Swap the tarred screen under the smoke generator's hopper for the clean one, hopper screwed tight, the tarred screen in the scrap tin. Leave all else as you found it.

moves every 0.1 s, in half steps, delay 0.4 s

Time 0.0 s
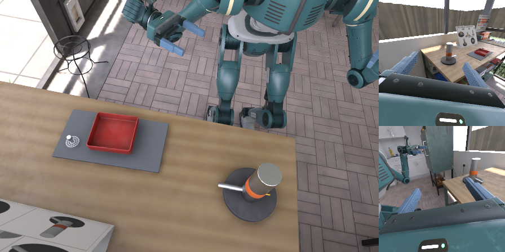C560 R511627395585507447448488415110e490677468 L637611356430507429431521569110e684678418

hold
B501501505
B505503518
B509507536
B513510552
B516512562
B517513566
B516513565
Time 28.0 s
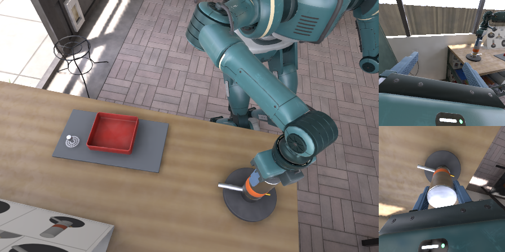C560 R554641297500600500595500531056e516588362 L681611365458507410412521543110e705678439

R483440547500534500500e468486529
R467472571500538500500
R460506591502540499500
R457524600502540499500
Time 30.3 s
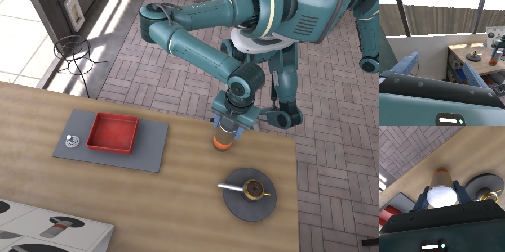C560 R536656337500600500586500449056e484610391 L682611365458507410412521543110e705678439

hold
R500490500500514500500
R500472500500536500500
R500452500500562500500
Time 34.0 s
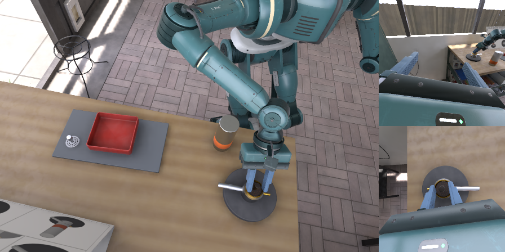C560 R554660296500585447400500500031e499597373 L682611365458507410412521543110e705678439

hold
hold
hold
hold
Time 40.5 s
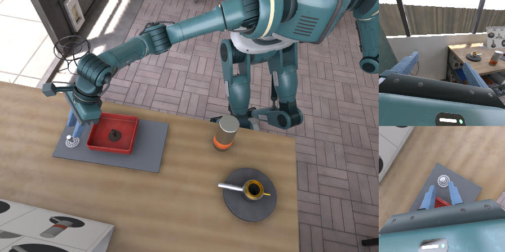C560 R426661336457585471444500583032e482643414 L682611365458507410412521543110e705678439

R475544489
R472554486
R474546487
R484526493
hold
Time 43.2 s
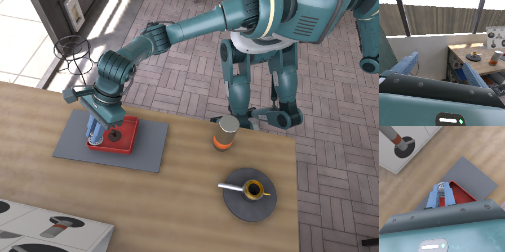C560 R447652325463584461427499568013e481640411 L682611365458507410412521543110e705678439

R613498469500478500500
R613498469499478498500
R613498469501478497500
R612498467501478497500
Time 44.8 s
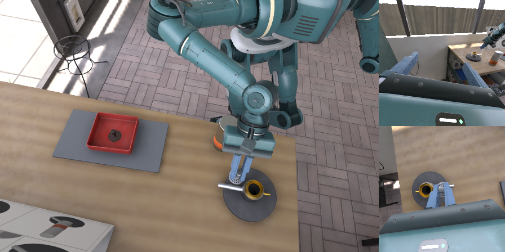C560 R542650299493585448401499512013e491599382 L682611365458507410412521543110e705678439

R503516498500496500500
R502508499500498500500
hold
R500500500
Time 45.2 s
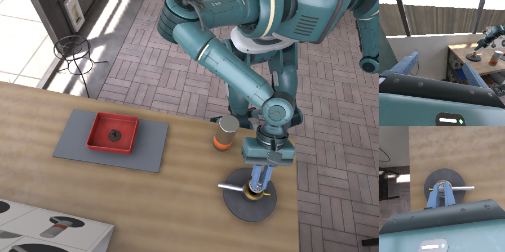C560 R554655296499585447400500502013e499594374 L682611365458507410412521543110e705678440

hold
hold
R500512500
R500522500
R499524498
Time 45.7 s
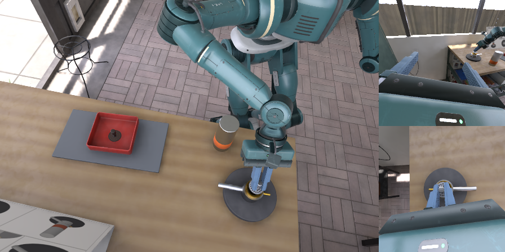C560 R554656296500585447400500501013e499594374 L682611365458507410412521543110e705678439

R500516500
R500508500
hold
hold
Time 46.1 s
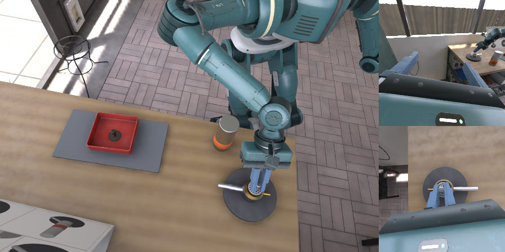C560 R554659296500585447400500501013e499595373 L682611365458507410412521543110e705678439

R500504500500500500519
hold
hold
hold
hold
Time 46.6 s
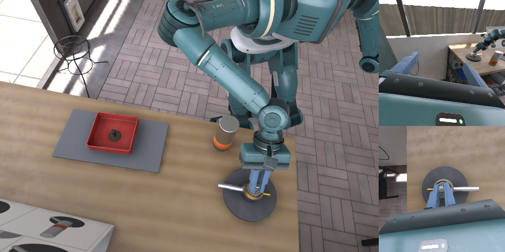C560 R554660296500585447400500501013e499595373 L682611365458507410412521543110e705678440

hold
R507486501503494501508
R507462501507486505500
R499432507513472515512
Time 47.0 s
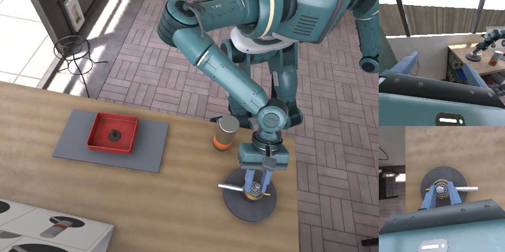C560 R553661296499585447400500501029e499595373 L681611365458507410412521543110e705678439

R493412520519454526500e500476512
R485418538525434532513
R476444559530416536500
R469472575530406536509
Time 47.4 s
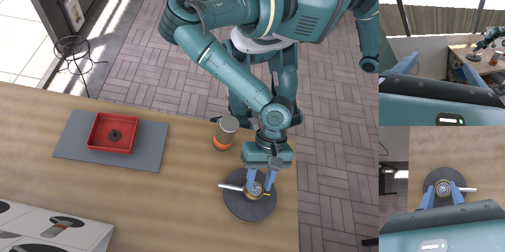C560 R554656296500587450400496494042e500594373 L682611365458507410412521543110e705678440

R464490582528400533500
R463500585526398526508e463536532
R464502587526398522500e465542531
R465502584527398519507e471542526
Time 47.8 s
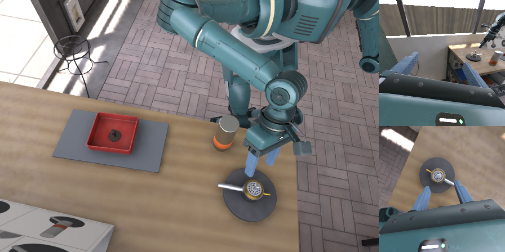C560 R550641306500594467420480443063e498590377 L682611365458507410412521543110e705678440

R465500581524400514500e474542526
R472502569521418509500
R481502547516444505500
R488502527511466503503
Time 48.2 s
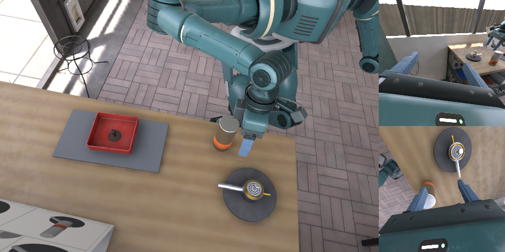C560 R543640324501599485485485402079e491596384 L681611365458507410412521543110e705678439

R493502516505482502500
R496500509503490501500
hold
hold
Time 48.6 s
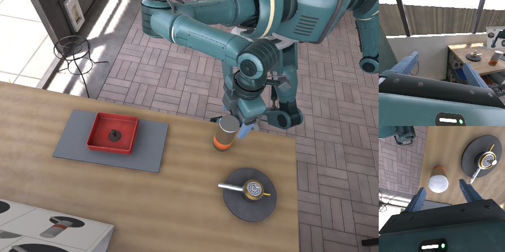C560 R537640336500600498537498407085e486603388 L682611365458507410412521543110e705678439

R500502500500500500500
hold
hold
hold
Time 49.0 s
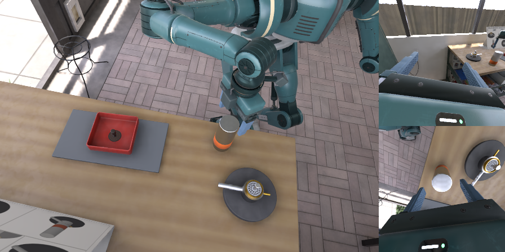C560 R537640338500600500544500410085e486604389 L682611365458507410412521543110e705678439

R498518501
R497536499502500499496
R496554497
R496560497500500500491
R497554499
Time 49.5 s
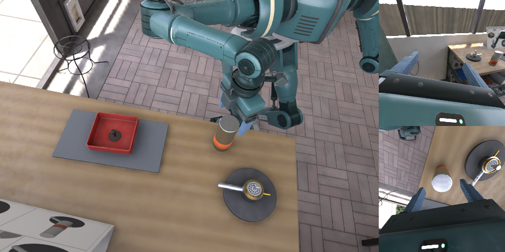C560 R537640338500600499544500410085e486604389 L682611365458507410412521543110e705678439

R500542500
R501524502
hold
R500500500
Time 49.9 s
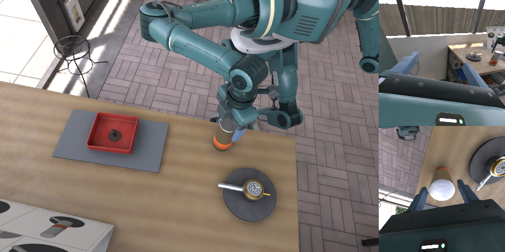C560 R536652337500600500544500410074e484608390 L682611365458507410412521543110e705678439

R500500500500498500460
R500500500500498500460
R500500500500500500460
R500498500500502500460
R500500500500500500460
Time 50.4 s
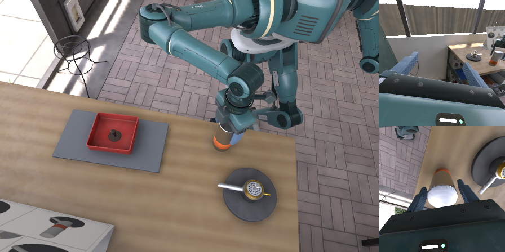C560 R536656337500600500544500410074e484610391 L682611365458507410412521543110e705678439

R500500500500500500490
R500500500500500500490
R500500500500500500490
hold
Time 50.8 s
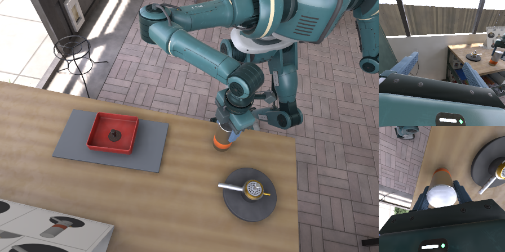C560 R536656337500600500544500410056e484610391 L682611365458507410412521543110e705678439

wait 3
R500476500500494500500
R500448500500488500500
R503420496498480501500
R504406491500474500500
R512406473500472500500e526438474
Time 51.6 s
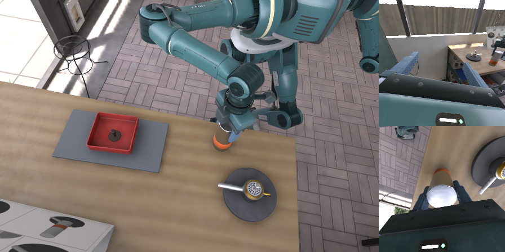C560 R536656337500600500544500410056e484610391 L682611365458507410412521543110e705678439

R522418449500472500500e540426461
R534446426501472502500e555424451
R540470411498472501500
R542486403498470501500
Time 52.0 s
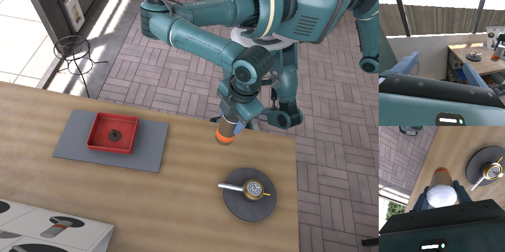C560 R536641337500600500556500417056e486604389 L681611365458507410412521543110e705678439

R542492403498472501500
R541498406498478501500
R536504413497486499500
R525512438
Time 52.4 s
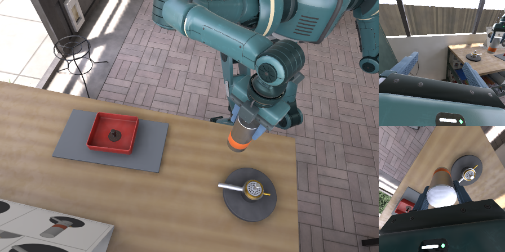C560 R543629322500600501572501431056e497589379 L682611365458507410412521543110e705678439

R513518465498498501500
R505516484
R502510492
R501504497
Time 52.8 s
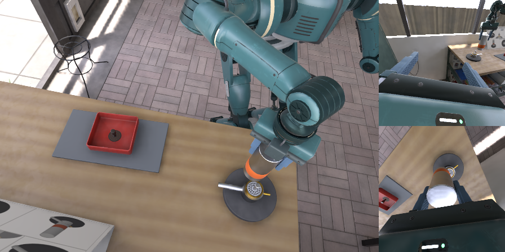C560 R552628303500600501583500444056e514582367 L682611365458507410412521543110e705678439

hold
R500500500
hold
hold
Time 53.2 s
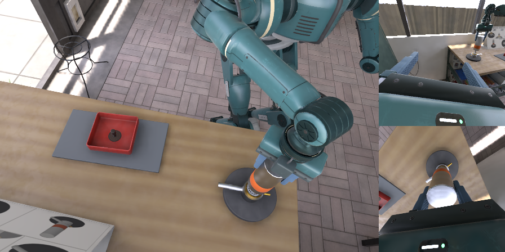C560 R554632298500600500583500444056e518583363 L682611365458507410412521543110e705678439

hold
R500514500
R500530500e489518497
R497542499
R498540501
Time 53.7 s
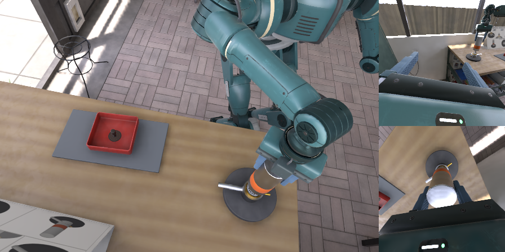C560 R554632297500600500583500444056e518583363 L682611365458507410412521543110e705678439

R500530500
R500518500
hold
hold
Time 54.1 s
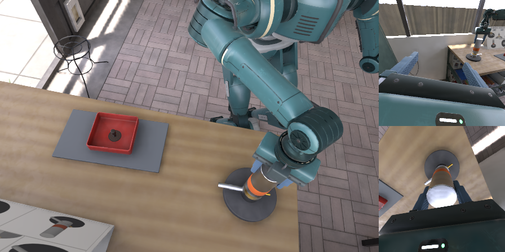C560 R554639297500600500583500444056e517586363 L681611365458507410412521543110e705678439

R498502501500516500500
R498502501500536500500
R500502500500568500500
R500502500499598498500
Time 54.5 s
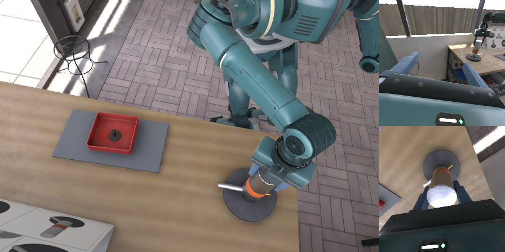C560 R554642297500600500583500444056e516587362 L682611365458507410412521543110e705678440

R500502500499612498500e502492503
R500502500499614498500
R500502500497614499500
R500502500496614497500
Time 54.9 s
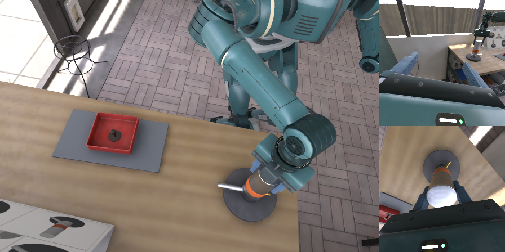C560 R554642297500600500558500418056e517586362 L682611365458507410412521543110e705678440

R499502498496616497500e500490504
R499502498497616499500
R499500498496614500500
R499500498496614500500
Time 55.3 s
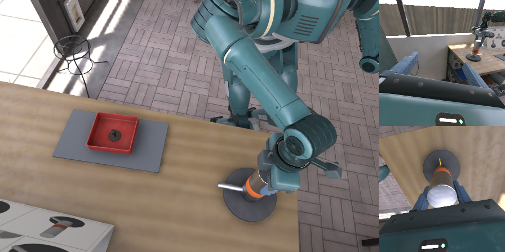C560 R554642297500600501478501403056e518584363 L682611365458507410412521543110e705678439

R499500498496614500500e505488504
R498500497496614500500
R498500497497616502500
R498500497497616502500
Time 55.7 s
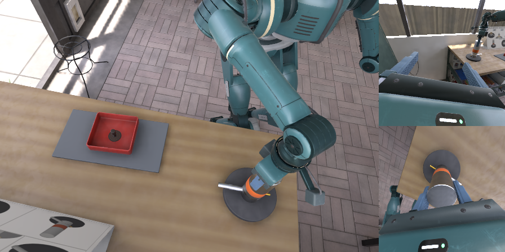C560 R554642298500600502412501452056e520581364 L682611365458507410412521543110e705678440

R498500497497614502500e502494503
R498500497498614501500
R496500497498616501500e497502499
R496500497498616501500
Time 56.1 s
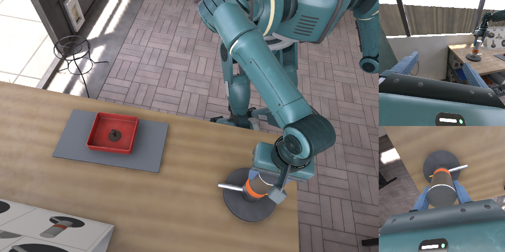C560 R554643298501600501406500534056e522578364 L682611365458507410412521543110e705678439

R496500497497614499500e496504500
R496500497497614499500
R496500497497614499500e505492504
R496500497497608499500
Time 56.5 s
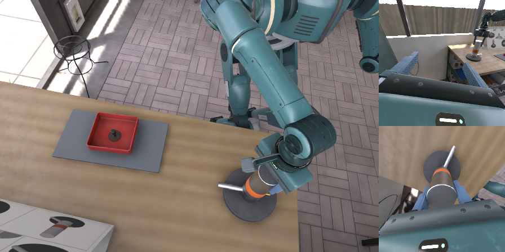C560 R554643298500600501462499593056e523577365 L682611365458507410412521543110e705678440

R497500499498570501500
hold
hold
hold
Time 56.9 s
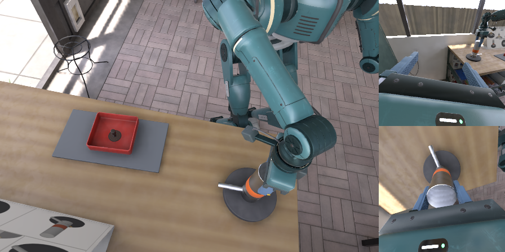C560 R554643297500600501543499590056e524576365 L682611365458507410412521543110e705678439

R497500499497500502516
hold
hold
R500500500
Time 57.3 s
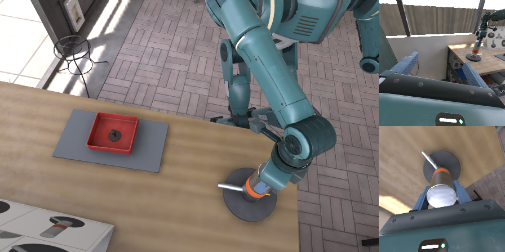C560 R554643297501600501561499579056e525575365 L682611365458507410412521543110e705678439

R500500500500474500500
R500500500500430500500
R500502500501398502500e483520494
R500502500501386502500
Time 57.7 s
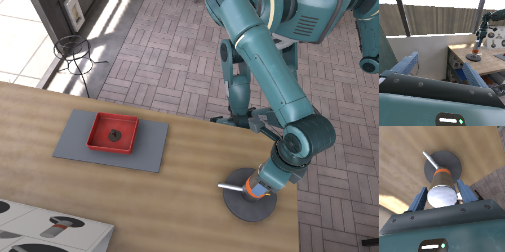C560 R554643297500600500561500579072e525574365 L682611365458507410412521543110e705678439

R500500500501386502500
R500500500501386502500
R500500500501386502500e488518495
R500500500503386501500
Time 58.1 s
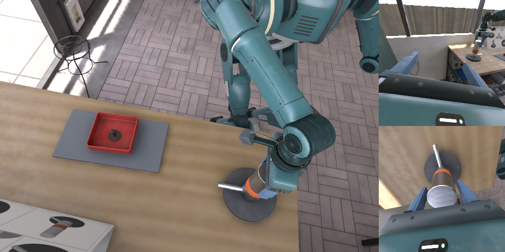C560 R554643297500600500512500599072e523576365 L682611365458507410412521543110e705678439

R500500500503386501500
R500500500500386500500
R500502500500386500500e487518498
R500500500501386502500
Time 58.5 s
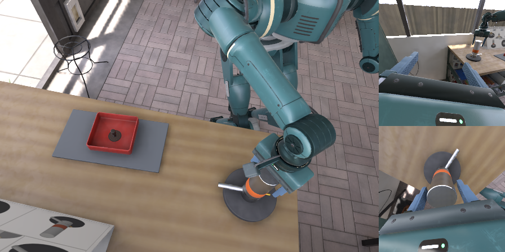C560 R554643297500600500434500575072e520580364 L682611365458507410412521543110e705678439

R500500500501386502500
R500500500500386500500
R500500500500386500500e491516496
R500500500501386502500
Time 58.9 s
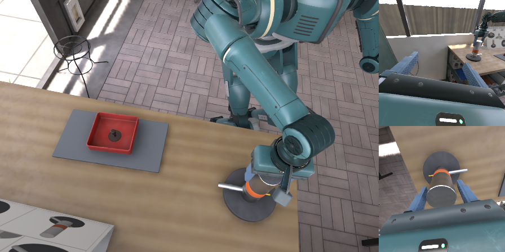C560 R554643297500600500400500501072e518583363 L681611365458507410412521543110e705678439

R500502500501386502500
R500500500501386502500
R500500500501386502500
R500500500503386501500
